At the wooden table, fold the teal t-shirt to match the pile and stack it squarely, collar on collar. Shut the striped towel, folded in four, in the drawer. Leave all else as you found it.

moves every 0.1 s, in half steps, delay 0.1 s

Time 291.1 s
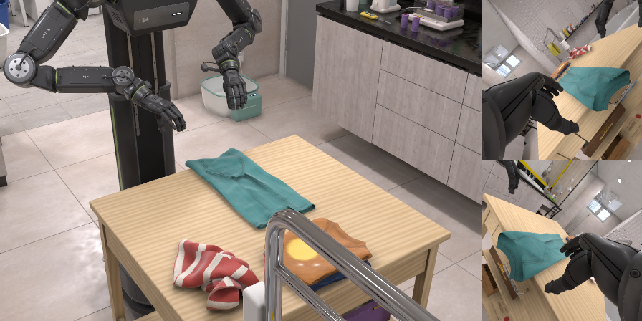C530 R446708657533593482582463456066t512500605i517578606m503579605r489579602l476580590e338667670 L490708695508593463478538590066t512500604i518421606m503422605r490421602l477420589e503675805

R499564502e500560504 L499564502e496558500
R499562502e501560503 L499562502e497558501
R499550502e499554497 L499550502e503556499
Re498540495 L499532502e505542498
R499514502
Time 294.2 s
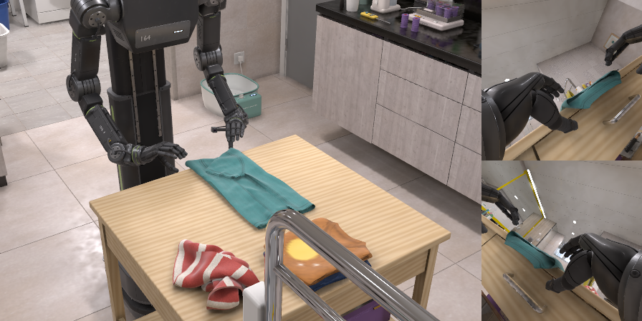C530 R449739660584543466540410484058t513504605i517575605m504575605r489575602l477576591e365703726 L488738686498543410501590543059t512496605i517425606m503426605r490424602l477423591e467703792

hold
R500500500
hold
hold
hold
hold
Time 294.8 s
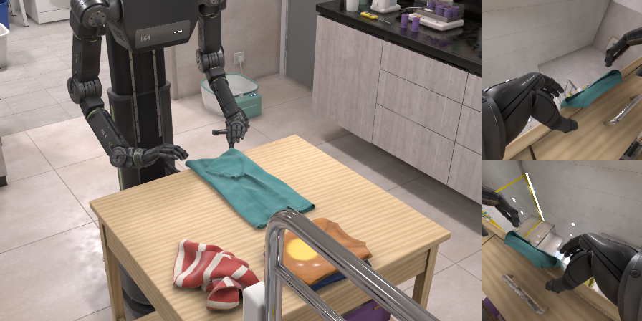C530 R450739659585541466538409485058t513504605i517575605m504575605r489575602l477577591e366704724 L489739685497541409501591541059t512496605i517425606m503425605r490424602l477423591e468703790

R498500499
hold
R501500498
hold
R500500500 L500500500
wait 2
R505500498 L498500495
R512500495e501502489 L498500487e511502492
R521498491e503504481 L499498477e516504486
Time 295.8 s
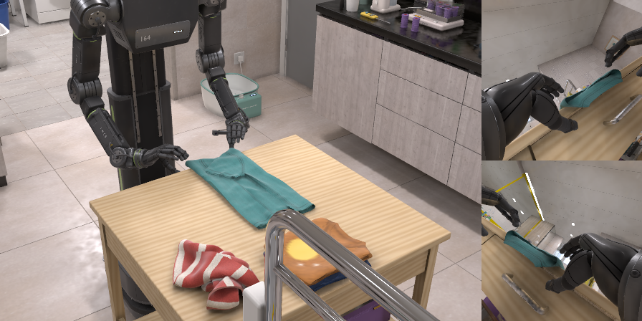C530 R451739659585541466538409485058t513504605i517575605m504575605r489575602l477577591e366704724 L489739684497541409501591541059t512496605i517425606m503425605r490424602l477423591e468703790

R526498489e503506477 L500498470e520506483
R532498487e505506473 L500498466e525508479
R534500486e505508469 L499500463e526508477
R534498486e508508468 L497500462e520508474
R533498488e509506471 L498498465
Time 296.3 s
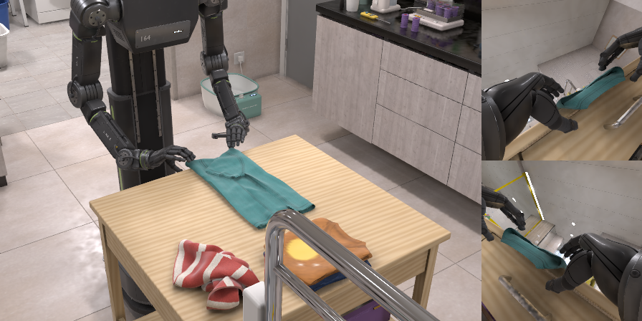C530 R456739656585541466538409485058t513504605i517575605m504575605r489575602l477577591e367705719 L489739678497541409501591541059t512496605i517425606m503425605r490424602l477423591e472705787

R528498490e509504475 L498498470
R523500492e507504479 L499498477
L499498484
hold
R503498499
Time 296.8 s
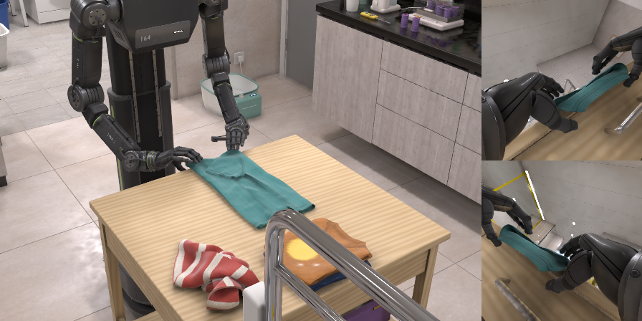C530 R461739655585541466538409485058t513504605i517575605m504575605r489575602l477577591e369706715 L489739672497541409501591541059t512496605i517425606m503425605r490424602l477423591e474706783

hold
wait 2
R499494502t500501500r500498500l500498501 L499494502i500499500r500503500l500502501
R497488501t500506500i500498500m500498500r500496500l500496501 L498488504t500495500i500501500m500502500r500505500l500504501
R496484503t500501500i500499500r500498500l500498500 L498486504t500499500r500502500l500502500
R496484503t500504500i500496500m500495500r500495500l500496500 L498486504t500496500i500503500m500505500r500504500l500504500
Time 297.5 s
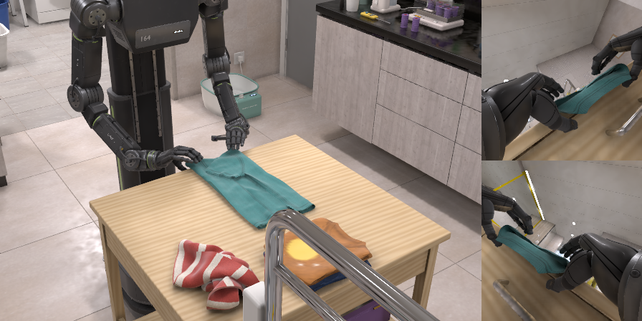C530 R461738654585541466538409485055t513507605i517574605m504574605r489573602l477574592e368706714 L489738672497541409501591541057t513494605i517425606m503426605r490428602l477426592e474706783

R496488503t500503500i500496500m500495500 L498486504t500496500i500503500m500505500
R496490503t500504500i500496500m500495500r500495500l500495500 L500488504i500503500m500505500r500505500l500505500
R496492503t500504500i500496500m500496500 Lt500496500i500503500m500505500l500503500
Rt500504500i500495500m500495500r500496500l500496500 L501492503t500496500i500504500m500505500r500505500l500504500
R497494501t500504500 L500494504t500496500i500504500m500504500
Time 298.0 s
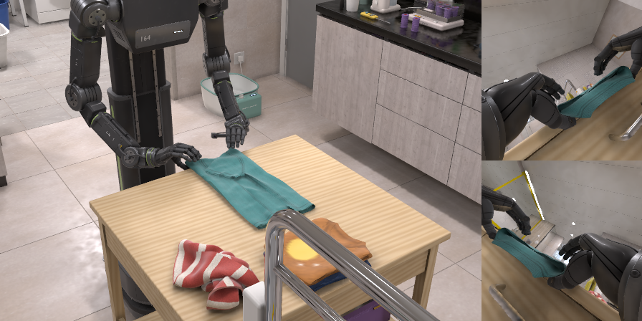C530 R461736655585541466538409485045t513511605i517569605m504568605r489567602l477568592e367706715 L489736673497541409501591541047t513490605i517429606m503432605r490432602l477432592e474705785

R497496501t500504500i500495500m500495500r500495500l500496500 Lt500496500i500504500m500505500r500505500l500504500
R497496501t500504500i500495500 L500496504t500496500i500505500l500503500
R496496503t500504500i500497500m500499500r500495500l500495500 Lt500496500i500505500m500505500r500505500l500505500
Rt501511498i500494499m500497499r500495500l500495500 Lt500496500i500506500
Rt500503500i500497500m500497500r500498500l500498500 L498498504t500499500i500502500m500501500r500503500l500503500
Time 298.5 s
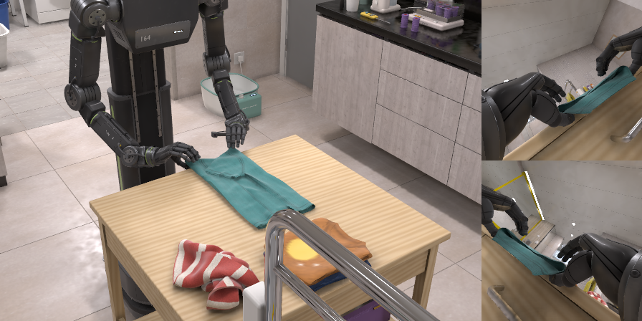C530 R460735655585541466538409485032t513517605i517562605m504562605r489560602l477562592e366705715 L489735674497541409501591541033t513484605i517437606m503440605r490440602l477438592e474705785

R497498501t500506499i500495500r500496500l500496500 Lt500493499i500505499m500502499r500505500l500505500
Rt499499500i500499500r500498500l500498500 Lt500498500i500504500m500503500r500502500l500502500
R497498501t500501500i500499500r500496500l500496500 L501498503t500498500i500502500m500501500r500503500l500503500
Rt500507498i500496499m500498499r500496500l500496500 Lt500492498i500505499m500503499r500504500l500504500
Rt500500501i500499500m500499500r500499500l500499500 Lt500498500i500502500m500501500r500501500l500501500
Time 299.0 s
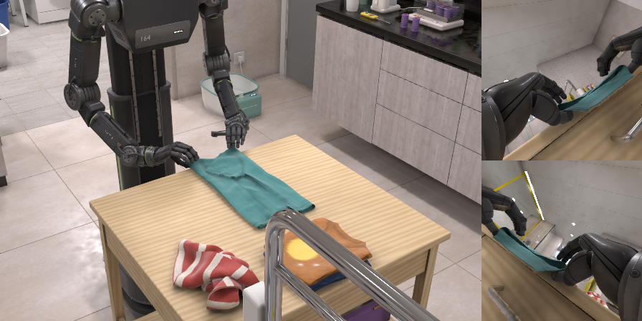C530 R460735655585541466538409485023t513522604i517557605m504559605r489555602l477557592e365705715 L489735674497541409501591541025t513480604i517442605m503443605r490444602l477442592e474705786

Rt500506499i500496499m500498500r500498500l500498500 L499500502t500493498i500505499m500502499r500503500l500503500
R497500501t500498501i500500501r500501500l500501500 Lt500501501i500500501m500501501r500499500l500499500
Rt500502500i500497500m500496500r500498500l500498500 L498502504t500499500i500501500r500503500l500503500
R496502503m500496501 Lt501493499i500504499m500502500l500503500
R496504503t500503500i500495500m500496500r500496500l500496500 L500502504t500498501i500505500m500504500r500503500
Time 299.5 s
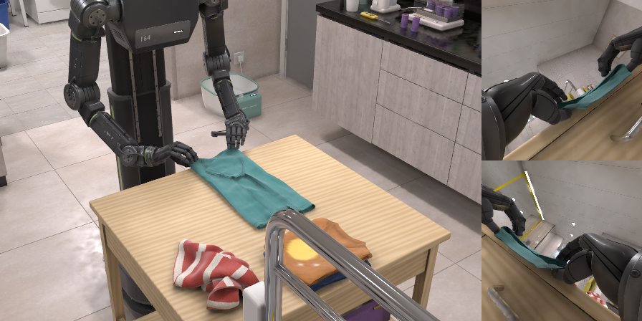C530 R460735655585541466538409485016t513526604i517554605m504555605r489553602l477555592e365705715 L489735674497541409501591541017t513475604i517446605m503445605r490447602l476446592e474705786

R496504503m500495500 L500504504t500498501m500505500
R496504503t500506498i500497499m500498499r500496500l500496500 Lt500499500i501500500m500501500r500503500l500503500
Rt501514495i500493497m500496498r500496500l500496500 L499504502t501488496i500506498m500504499r500505500l500505500
Rt502519493i500491497m500495498 L499502502t501481493i500509497m500506498
Rr500498500 Li499509497
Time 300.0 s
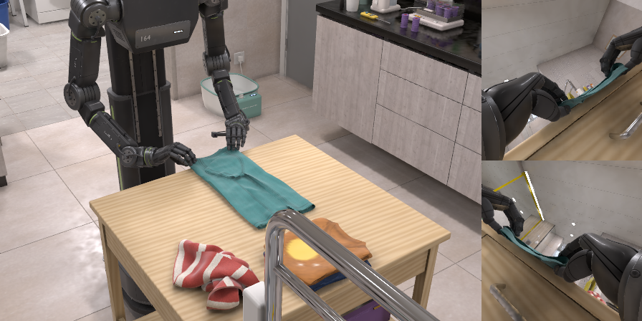C530 R459736655585541466538409485002t513534602i517548604m504550604r489548602l477549592e365705716 L489736675497541409501591541003t514466603i518452604m503450605r490453602l476451592e474705786

Rt501513495i500492497 Lt501486494r500502500
Ri499491497m500496499r500498500l500498500 Lt501486494i499509497m500504498l500502500
Rt501514494m500495498 Lt502485494
Rr500498500 Lr500501500
Ri500490496r500498500l500499500 Lt502485493i500510496m500505498r500501500
Lt502485493i500511496r500502500
Ll500501500
Lm501505498
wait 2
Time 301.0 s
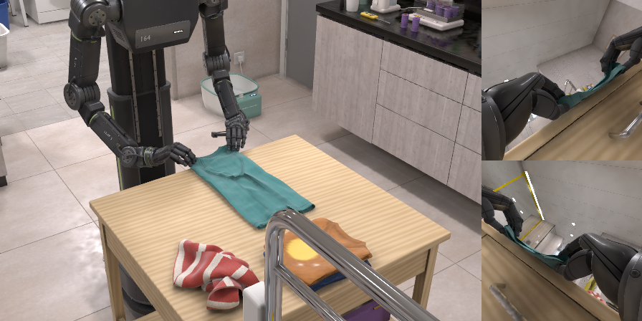C530 R459736655585541466538409485001t513535602i517548605m503549604r489545603l476546592e365705716 L489736675497541409501591541000t513465603i518451605m503452604r490457603l476455592e474705786

R500494500 L500492500t501484493
R501488498502500501500e488496493 L501486498502500501500
R501482498504500502500e479496489 L501480498504500502500
R501478498505500503500e475494487 L501476498503500504500
R502476496504500505500 L502476496504500505500
R502474496504500505500 L503476495504500505500
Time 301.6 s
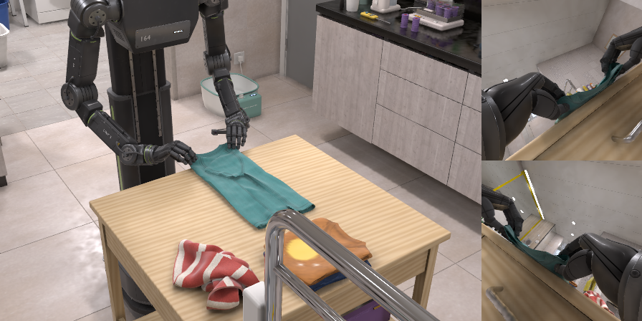C530 R459734655584542467539409483001t513535602i517548605m503549604r489544602l476546592e363705714 L489734674497542409500591542001t514465603i518451605m504452605r490457603l476455592e475704787

R503474495506500505500 L503476495507500504500
R504474493507500504500 L505474494507500504500
R505474491509500505500 L506474492509500505500
R507474490509500505500 L507474490508500506500
R509474487511500506500 L507474486510500507500
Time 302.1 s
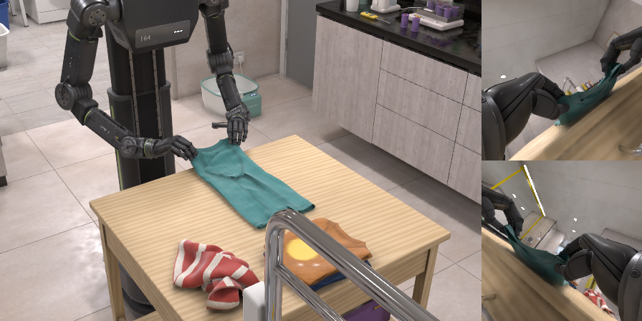C530 R460729654583546469542411479001t513535602i517548605m503549604r489544602l476546592e359704712 L490729673495546412498588547001t514465603i518451605m504452605r490457603l476455592e477703789

R508474484511500508500 L510472485510500507500
R511472483511500508500 L511470483511500508500
R511470483511500508500 L511470483513500509500
R512470481513500509500 L512470481515500510500
R513468480515500510500 L513468480515500510500
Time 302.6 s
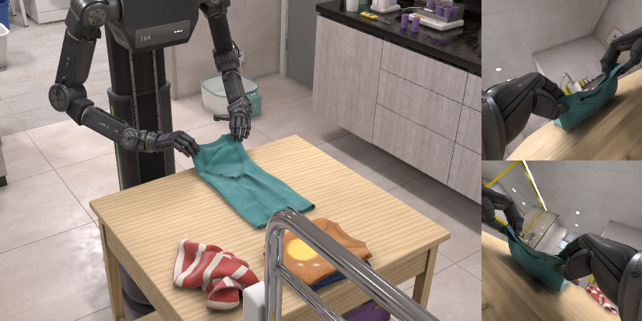C530 R462724651580553473546416473001t513535603i517548605m503549604r489544602l476546592e356703706 L492724670493553415493584553001t513465603i518451605m504452605r490457603l476455592e484702790

R515466476517500511500 L514466478517500511500
R516464474519500512500 L515464476517500511500
R517464473519500512500 L518464474519500512500
R517462473520500513500 L518462474519500512500
R518462471520500513500 L519462472520500513500
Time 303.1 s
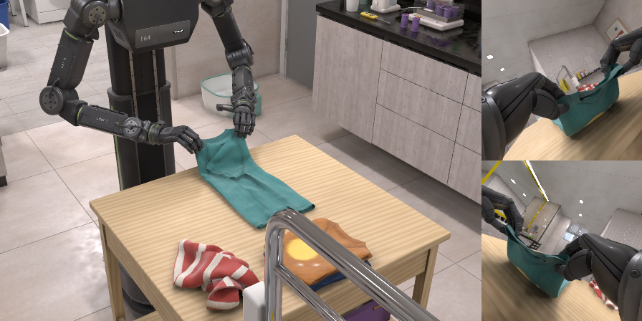C530 R465718646576562479552423463001t513535602i517548605m503549604r489544602l476546592e352700692 L495718665488561422487577562001t513465603i518452605m504452605r490457603l476455592e497700787

R518462471520500513500 L519462472520500513500
R519462469520500513500 L520462470522502514500
R519460467522500514500 L521460468522502514500
R519460467524500515500 L523460469524500515500
R520458466523500517500 L524460467524500515500
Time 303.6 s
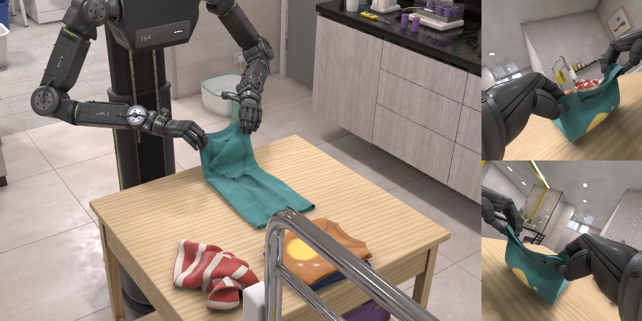C530 R469711640570570489559434453001t513535603i517548605m503549604r489544602l476546592e352693673 L498710659482570431480566573001t513465603i518452605m504452605r490457603l476455592e514693780

R520460466523500517500 L522460466524500515500
R521460464521500516500 L522460466524500515500
R521462464522500514500t502515494 L525462466524500515500
R521462464522500514500 L525462466522500514500
R522462462524500515500 L526462464522502514500
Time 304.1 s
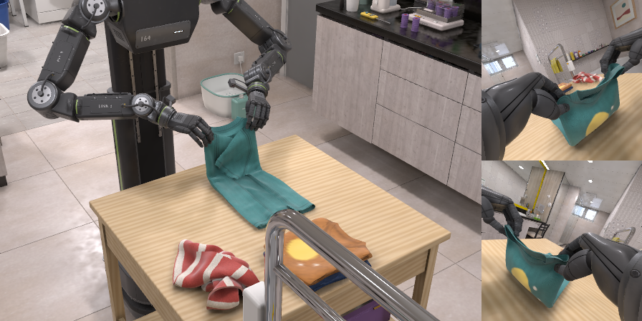C530 R474704633562578501565449443001t513535603i517548605m503549604r489544602l476546592e357683656 L503703652474578443474551582001t513465603i518452605m504452605r490457603l476455592e528683769

R523464460523500517500i500489496m500495498r500499500l500499500e537438434 L526464464522502514500
R525464461521500516500 L525464461522500514500e538442441
R523466460520500513500i499489496 L527466462522500514500
R524470463520500513500m501494498 L525470461520500513500
R524476463520500513500 L524476463520500513500
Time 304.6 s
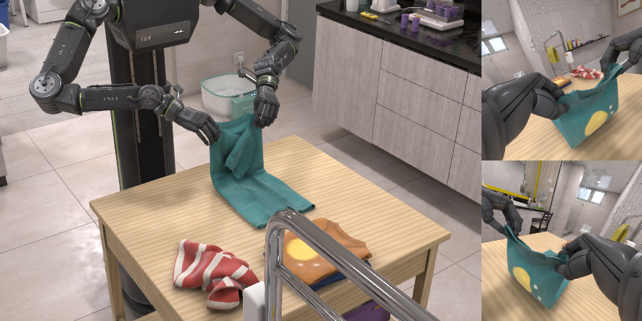C530 R479697626554583513569465436001t513535603i518548605m503549605r489544603l476545592e364672644 L508697645466583456470535589001t513465603i518452605m504452605r490457603l476455592e536672758

R523482465519500512500 L523482465519500512500
R523488465519498512500t502516493 L522488466519500512500
R522494466517500511500 L522496466518500509500
R521500468517500511500 L521500468518500509500
R519504469515500510500 L520504470516500508500
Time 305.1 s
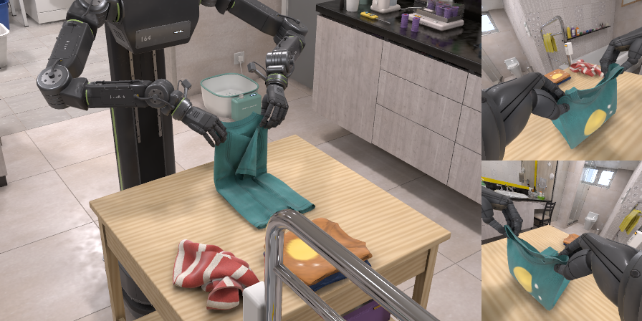C530 R483694618547585525572480433000t513535603i517548605m504548605r489543602l476545592e372665638 L513694638458585467467519593000t513465603i518452605m504452605r490457603l476455592e538665748

R518506471513500509500 L519506472513500509500
R517510473513500509500 L518510474513500509500
R517510477511500508500 L516510474511500508500
R516512479510500507500 L514512478512500507500
R513512480510500507500 L513510480511500506500
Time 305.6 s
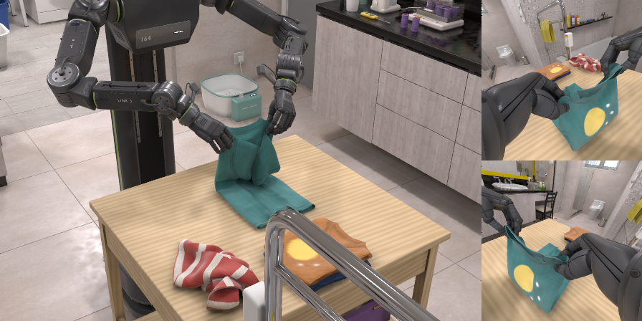C530 R487696613541585533573491432000t513535603i517548605m504548605r489543602l476545592e380663636 L516696633453585476467509594000t513465603i518452605m504452605r490457603l476455592e537663740

R510512481508500506500 L511510483509500505500
R510508485507500504500 L510510485507498504500
R507506490505502503500
R504502497
hold
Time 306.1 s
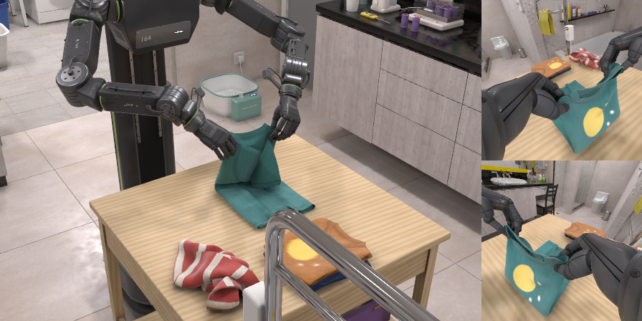C530 R490698609537584539573499432000t513535603i517548605m504548605r489543602l476545592e386663636 L519698628449584481466501594000t513465603i518452605m504452605r490457603l476455592e535663734

L497498501500500500500
hold
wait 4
R496498503
hold
hold
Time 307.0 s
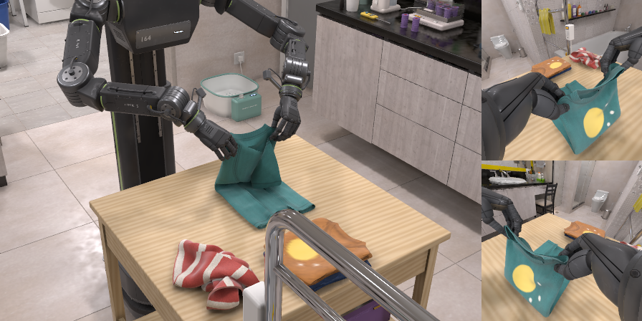C530 R490699609537584539573500431000t513535603i517548605m504548605r489543602l476545592e386663636 L519699628449584482466500594000t513465603i518452605m504452605r490457603l476455592e535663734

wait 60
R498498504 L498500504
R497498505 L497500505 B502500500
R495498509 L496498507 B503500500
R494500511 L495498509 B504500500
R492500511 L492498511 B505500500
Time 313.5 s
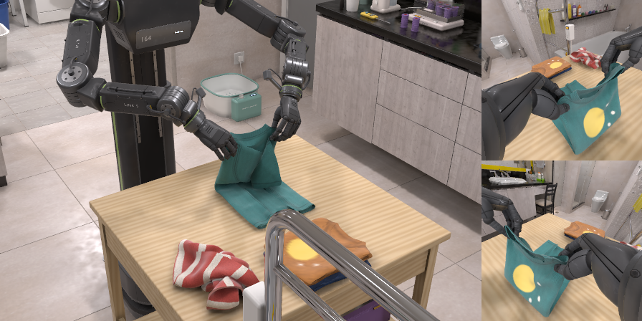C530 R490699609537584539573500431000t513535603i517548605m504548605r489543602l476545592e386663636 L519699628449584482466500594000t513465603i518452605m504452605r490457603l476455592e535663733

R490498515 L489498517 B507500500
R488498519 L488498519 B508500500
R487498520 L487500520 B509500500
R485498524e483494498 L485500524 B509500500
R482498526e479494498 L482498526 B510500500
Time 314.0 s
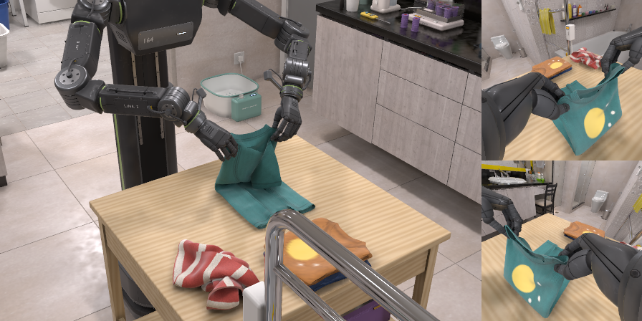C530 R490699608537584539572500431000t513535603i517548605m504548605r489543602l476545592e385663633 L520699627450584481466500594000t513465603i518452605m504452605r490457603l476455592e538663733

R480498530e478496500 L481498528 B512500501
R480498530e477502501 L480498530 B513500501
R481500533 L480500530e510496523 B513500500
R478500534 L478500534 B514500500
R476498537 L476498537 B515500500
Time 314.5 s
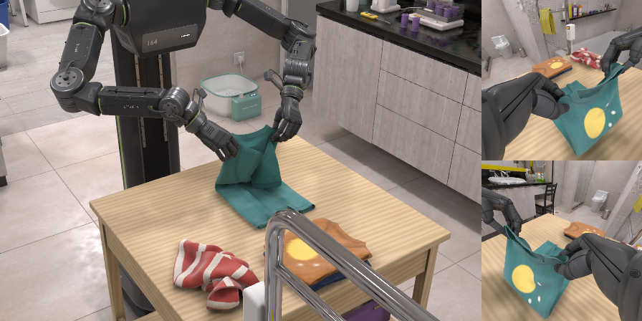C530 R490699608537584539572500431000t513535603i517548605m504548605r489543602l476545592e384663627 L520699627450584481466500594000t513465603i518452605m504452605r490457603l476455592e543664733

R474498536 L475498539502502501500 B516500500
R475498539 L475498539 B516500500
R475498539 L475498539 B516500501
R474498541 L473498538 B516500501
R472498540 L472498540 B517500500
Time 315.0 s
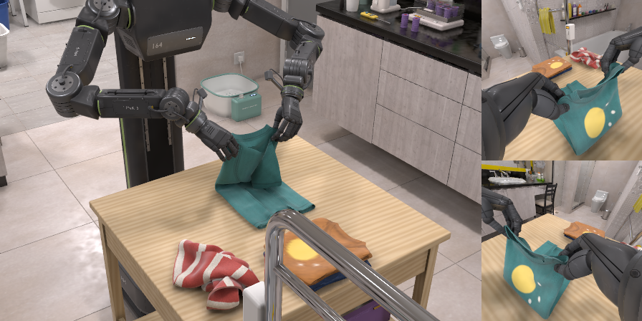C530 R491699608538584539573500431000t513535603i517548605m504548605r489543602l476545592e383663621 L520699627449584482466500594000t513465603i518452605m504452605r490457603l476455592e550664731

R471500541 L472500540 B517500500
R472498540 L472500540 B517500500
R474500541 L472500540 B516500500
R474498541 L474498541 B516500500
R474498541 L474498541 B516500501
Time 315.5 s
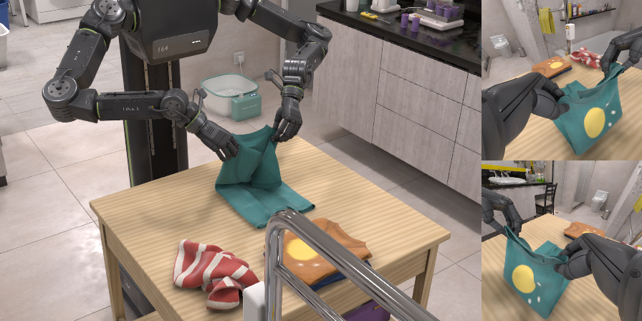C530 R491699608537584539573500431000t513535603i517548605m504548605r489543602l476545592e382664615 L520699627449584482466500594000t513465603i518452605m504452605r490457603l476455592e556664730

R475498539 L475498539 B516500501
R476498537 L476498537 B515500500
R477498535 L475498534 B514500500
R477498535 L475498534 B514500500
R478498534 L476498533 B513500500
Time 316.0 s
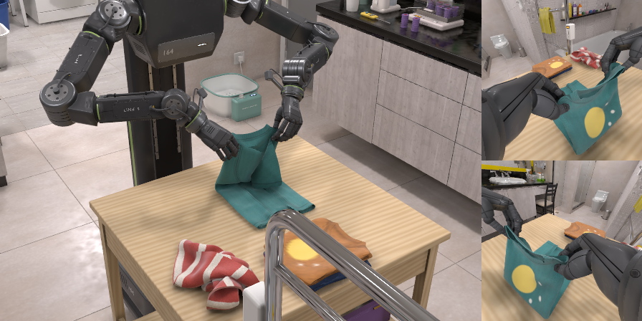C530 R491699608537584539573500431000t513535603i517548605m504548605r489543602l476545592e381664610 L520699628449584482466500594000t513465603i518452605m504452605r490457603l476455592e561665729

R479500532 L479500532 B512500500
R480500530 L480500530 B512500500
R482498526 L482498529 B511500500
R483500523 L483498523 B509500500
R485498524 L486500522 B508500500
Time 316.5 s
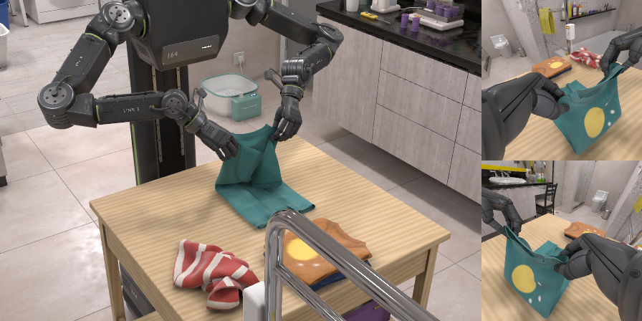C530 R490699608537584539573500431000t513535603i517548605m504548605r489543602l476545592e381664606 L520699628449584482466500594000t513465603i518452605m504452605r490457603l476455592e565665727

R486498522 L487498520 B507500501
R489498517 L489498517 B506500501
R491500513 L491498513 B505500500
R493500510 L492500511 B503500500
R495500509 L494500508 B502500500
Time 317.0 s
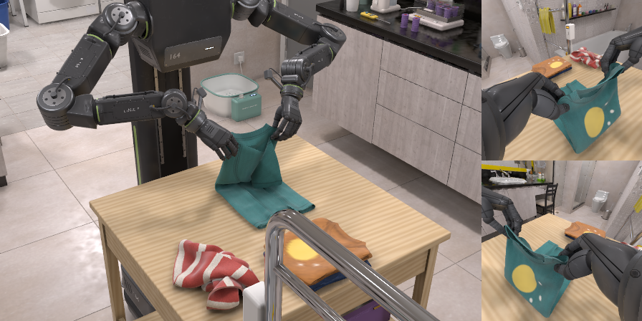C530 R490699609537584539573500432000t513535603i517548605m504548605r489543602l476545592e381664604 L520698628449584482466500594000t513465603i518452605m504452605r490457603l476455592e567665727

R496498507
hold
hold
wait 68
R501502498502500501500 L501502498502500501500
R503506495504500502500 L503506495504500502500
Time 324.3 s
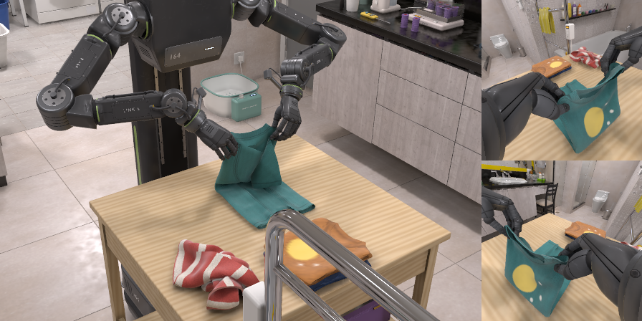C530 R490699609537584539573500432000t513535603i517548605m504548605r489543602l476545592e381664603 L520699629449584482466500594000t513465603i518452605m504452605r490457603l476455592e567665727

R505512491505500503500 L506512489505500503500
R508516489506500505500 L507516488507500504500
R508518484508500506500 L510518485508500506500
R511520483510500507500 L511520483508500506500
R513522480510500507500 L513522480510500507500
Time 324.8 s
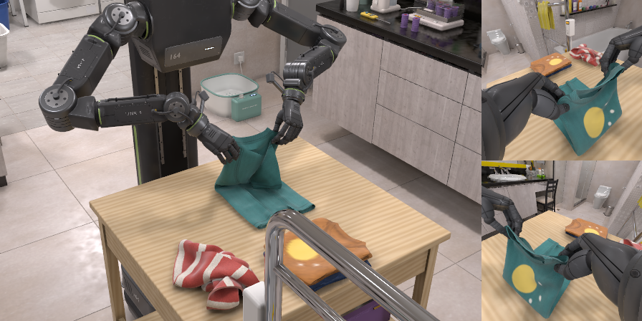C530 R491701607535583543573504432000t513535603i517548605m504548605r489543602l476545592e383665603 L521701627447584485466495594000t513465603i518452605m504452605r490457603l476455592e567666724

R514524478511500508500l501499500 L513524480512500507500
R513526475511500508500 L515526476514500507500
R515528476513500509500 L515528476514500507500
R516530474513500509500 L516528474513498509500
R517530473515500510500 L517530473513498509500
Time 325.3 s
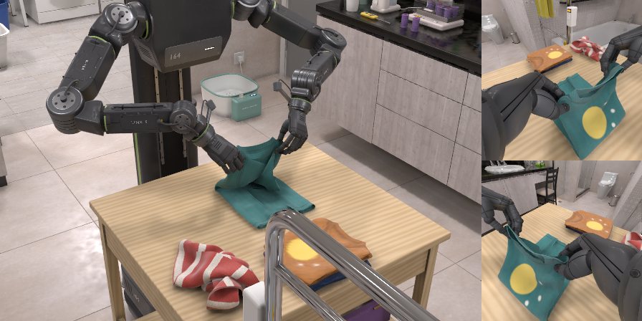C530 R494706603530582549573514433000t513535603i517548605m504548605r489543602l477544592e388666601 L523706622443582492467485593000t513465603i518452605m504452605r490457603l476455592e566667719

R518530471515502510500 L519530472515498510500
R519530472515502510500 L518530471515500510500
R518530471515502510500 L519530472515500510500
R519530472517500511500i500489496 L518530471515500510500
R519530472517500511500r500499500 L518530471515500510500
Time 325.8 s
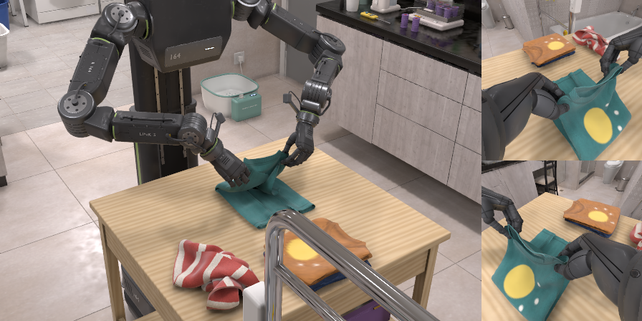C530 R498712597525578558571526435000t513535603i517548605m504548605r489543602l477544592e395668600 L527712616437577500468474591000t513465603i518452605m504452605r490457603l476455592e564668712

R519530472515500510500 L519530472516500508500
R517528473513500509500 L519528472516500508500
R517526473513500509500 L518528474516500508500
R516526474513500509500 L516526474514500507500
R516524474513500509500 L515524476512498507500
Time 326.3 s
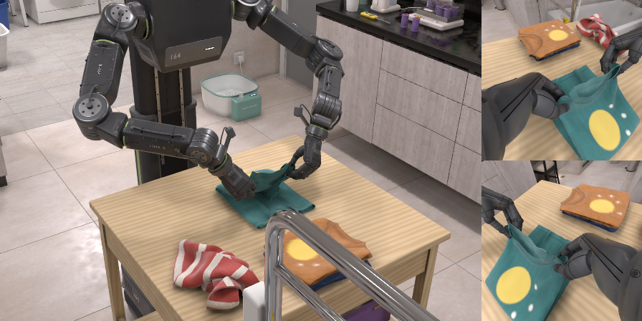C530 R501718591519572566569538439000t513535603i518548605m504548605r489543602l477544592e405669599 L531718611431572509471461587000t513465603i518452605m504452605r490457603l476455592e561670702

R515522476511502508500 L517522477512498507500
R516520479510502507500 L516520479510498507500
R514518482508500506500 L512516481510500507500
R510516485508500506500 L509514482509500505500
R509512487506500505500 L507512486507500504500
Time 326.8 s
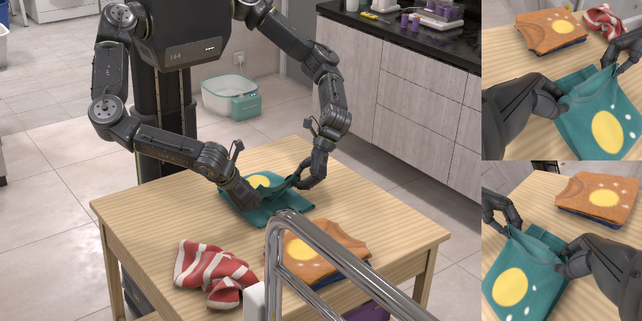C530 R505723587515567572566547442000t513535603i518548605m504548605r489542602l477544592e414670600 L534723606427567515473452584000t513465603i518452605m504452605r490457603l476455592e557671694

R507508490504500505500 L507510488505500503500
R505504494504500502500
hold
hold
hold
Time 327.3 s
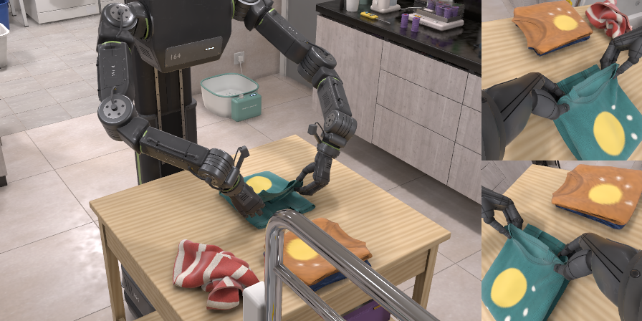C530 R506725584513565575565551444000t513535603i518547605m504548605r489542602l477544592e420670600 L535725604426565517474449582000t513465603i518452605m504452605r490457603l476455592e554671689

hold
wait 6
R500500500502500501500 L502500501502500501500
R501502498504500502500 L503502499505500503500
R503504495506500505500 L505504496507500504500
R503506495508500506500 L504506493507500504500
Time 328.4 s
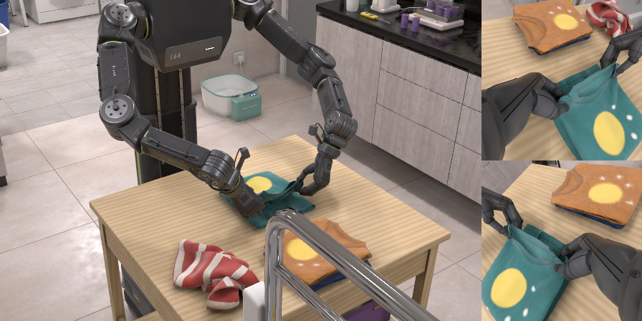C530 R506725584513564576565552445000t513535603i518547605m504548605r489542602l477544592e420670601 L536725603425564518475447581000t513465603i518452605m504452605r490457603l476455592e554670689

R503504495508500506500 L503504495507500504500
R502504496 L502502496507500504500
R501500498504500502500t501511495i499493497m500496499r500502500l499502500 Lt501489496i499508498m500503499r500498500l500498500
Rt500501499i499499499m499500500r500506500l500505500 Lt500499499i500502499m500499500r500495500l500495500
Rt499494501i499503500m499502500r500508500 Lt500506501i500498500m500497500r500493500l500494500
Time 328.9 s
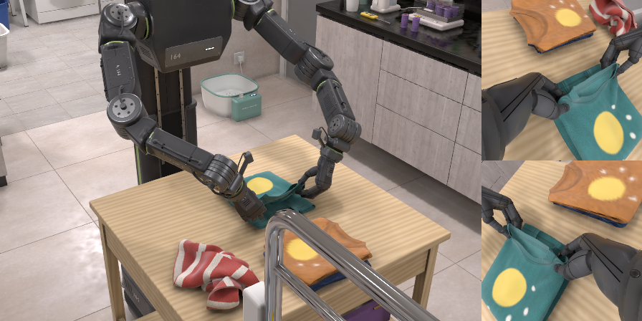C530 R507726583511561578563557447000t513535603i518547605m504548605r489543602l477544592e425670601 L537726602424561521476443579001t513465603i517452605m504452605r490457603l476455592e551670684

Rt499493501m500503500l500506500 Lt500507501m500497500r500494500l500494500
Rt500493501i500503500l500505500 Lt500507501i500497500
Ri500503500m500503500r500503500l500505500 Lt500506501i500497501m500497501r500496500l500496500
R496498503t500497500m500503500r500503500l500504500 L498498504t500503500i500497500l500497500
R495496504t500497500i500503500m500503500r500504500l500504500 L497496505t500503500i500497500m500497500r500496500l500496500
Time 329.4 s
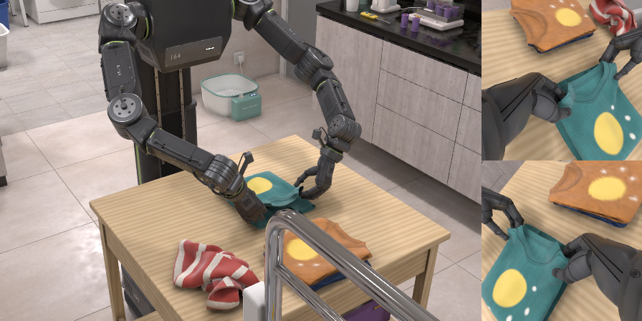C530 R507726583511561579563557447013t513526604i518552605m503552605r489552602l477553592e426670601 L537726602424561521476443578014t513474604i518448606m503448605r490448602l476447592e551670684

R495496506t500497500i500503500m500503500r500504500l500504500 L498496508t500503500i500497500m500497500r500497500l500496500
R495494506t500497500i500503500m500503500l500503500 L496494507
R495494506t500496500i500504500m500504500r500504500l500504500 L496494507t500504500i500496500m500496500r500496500l500496500
R495494506 L496494507t500502500i500498500m500498500r500497500l500498500
Rt500496500i500503500m500503500r500504500l500503500 Lt500504500i500496500m500496500r500496500l500497500
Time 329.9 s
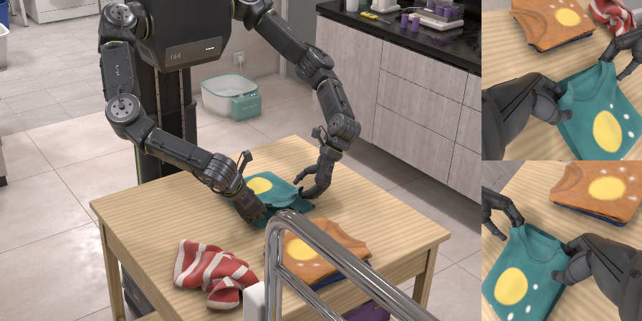C530 R506726583511561579563557447022t513522604i518557605m503557605r489557602l477559592e424670601 L536726603424561521476443578022t513478604i518443605m503443605r490443602l476441592e552670685

R496496503i500503500m500503500l500503500 L499496506t500502500i500498500m500498500r500498500
R496496495 L505496503t500503500i500497500m500498500r500498500l500497500
R497496489t500498500i500502500m500502500r500502500l500502500 L512496499m500498500r500498500
R497494480 L522494493t500502500i500498500
R496492473t500498500i500502500m500502500r500502500l500502500 L525494491t500502500i500498500m500498500r500498500l501498500
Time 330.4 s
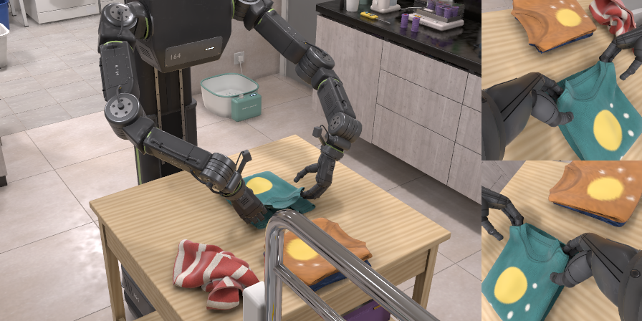C530 R506725582511561579563557447030t512518604i518561605m503561605r489561602l477563592e424670601 L537725603424561521476443578029t512481604i518440605m503440605r490439603l476438592e552670686

R494490468t500498500 L529492493t500502500m500498500
R491488470t500497500i500502500m500502500r500502500l500502500 L531488496t500503500i500498500m500498500r500498500l500498500
R484486474m500502500 L531484505m500498500l500498500
R480482478496500498500t500497500i500502500m500503500r500502500l500502500 L527480512498500499500t500502500i500498500m500498500r500498500l500498500
R474478482495500497500m500502500l500502500 L526476518495500497500t500502500i500498500m500498500r500498500l500498500
